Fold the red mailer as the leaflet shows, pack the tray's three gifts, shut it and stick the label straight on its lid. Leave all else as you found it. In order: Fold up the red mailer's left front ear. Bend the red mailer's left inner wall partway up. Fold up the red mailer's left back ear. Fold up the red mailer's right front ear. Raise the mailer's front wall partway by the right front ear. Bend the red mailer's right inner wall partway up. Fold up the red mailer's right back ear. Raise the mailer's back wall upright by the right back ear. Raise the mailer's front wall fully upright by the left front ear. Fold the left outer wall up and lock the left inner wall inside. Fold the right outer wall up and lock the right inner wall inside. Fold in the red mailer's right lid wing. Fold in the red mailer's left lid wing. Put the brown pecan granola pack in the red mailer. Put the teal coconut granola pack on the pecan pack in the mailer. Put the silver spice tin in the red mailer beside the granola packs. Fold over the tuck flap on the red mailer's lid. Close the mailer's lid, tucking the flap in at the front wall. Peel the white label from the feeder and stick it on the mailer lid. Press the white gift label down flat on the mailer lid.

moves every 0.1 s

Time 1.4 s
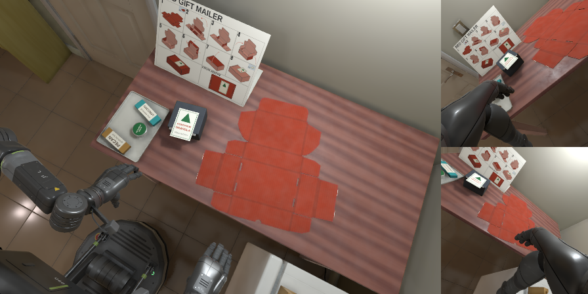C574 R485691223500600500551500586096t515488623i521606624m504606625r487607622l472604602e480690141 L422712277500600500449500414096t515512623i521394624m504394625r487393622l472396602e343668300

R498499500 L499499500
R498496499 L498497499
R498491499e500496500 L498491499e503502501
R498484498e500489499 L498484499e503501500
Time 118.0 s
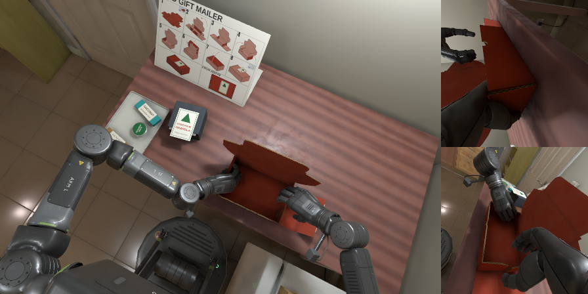C574 R553720261488599503439490579056t515512624i521583625m504583625r488583622l472585609e574664167 L503741297519565574404496528004t516456623i522438624m505436624r488435621l472436609e406679303

R533499485496518504500
R532500485496517504500
R531501485497517503500
R532503485497518503500
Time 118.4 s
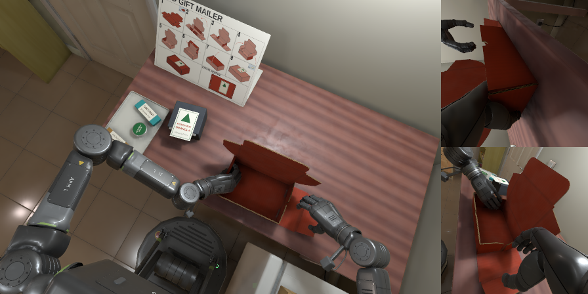C574 R564719255484599502459491591056t515512624i521583625m504583625r488583622l472585609e572662158 L503741297519565574404496528004t516456623i522438624m505436624r488435621l472436609e406679303

R532504485497518504500
R532504485497518504500
R530505486496517503500
R528507487496518503500
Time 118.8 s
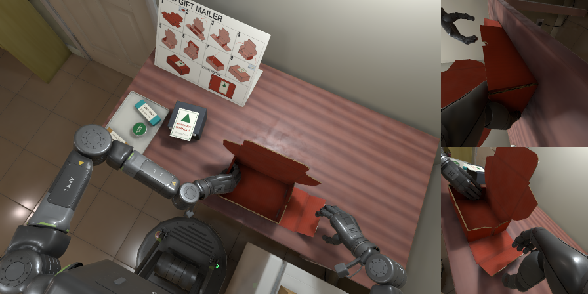C574 R579721247478598503487494599056t515512624i521583625m504583625r488583622l472585609e571660151 L503741297519565574404496528004t516456623i522438624m505436624r488435621l472436609e406679303

R522511489497518504500
R514519493497518504500
R505527497496517504500
R498533500496517503500
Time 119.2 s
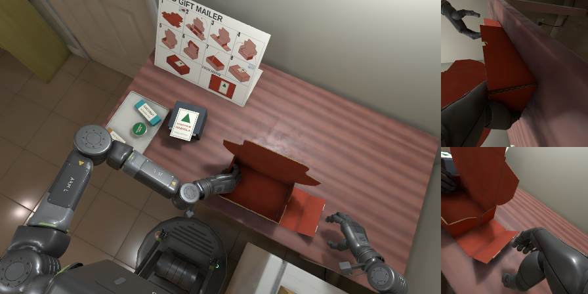C574 R586727244474596505511498599056t515512624i521583625m504583625r488583622l472585609e570660149 L503741297519565574404496528004t516456623i522438624m505436624r488435621l472436609e406679303

R495530501497515503500
R497517502
R499505502500502500500
hold
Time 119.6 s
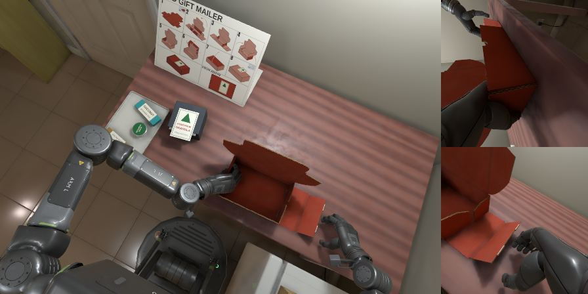C574 R585737244471596506527502596056t515512624i521583625m504583625r488583622l472585609e570662150 L503741297519565574404496528004t516456623i522438624m505436624r488435621l472436609e406679303

hold
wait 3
R500500503
hold
hold
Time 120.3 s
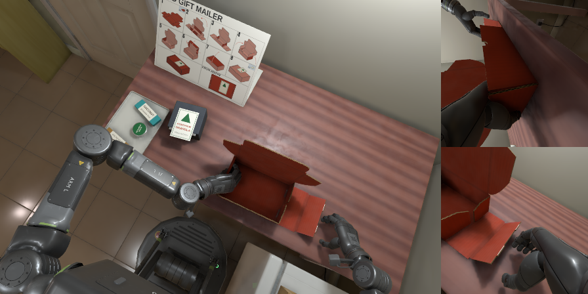C574 R585737244472596506527502596056t515512624i521583625m504583625r488583622l472585609e570662150 L503741297519565574404496528004t516456623i522438624m505436624r488435621l472436609e406679303

hold
R493498504
R486498507
R481504510500502500500
